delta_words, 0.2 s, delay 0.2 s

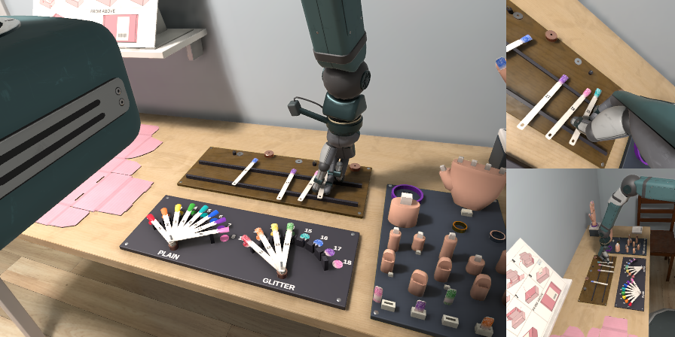R 117 450 562, -26 83 -49, 41 56 72, 0, tips 43 45 120, 20 45 120, 5 40 63. Base. Camera 1273, -5 56 83, 100 9 0

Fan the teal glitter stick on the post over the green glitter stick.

R up 8t499500500i500500500m500500500 B500500500
